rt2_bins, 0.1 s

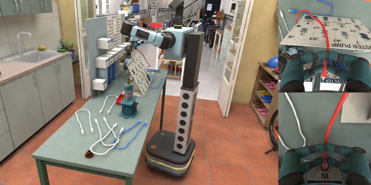R 566 -125 64, -1 0 -100, -28 96 0, 0, tips 19 -6 106, 19 8 108, -19 11 107, -19 -11 107. L 410 54 326, 1 1 -100, -34 94 0, 0, tips 19 12 107, 19 -1 108, -19 -10 107, -19 11 108. Base. Camera -464 1687 722, 41 -82 -40, -89 -45 3

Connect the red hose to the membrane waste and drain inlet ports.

0 125 127 128 128 128 128 254 128 126 130 128 130 130 128 130 130 128 126 130 128 128 128 128 128 128 255 128 128 128 128 128 128 128 128 128 128 128 128 128 128 128
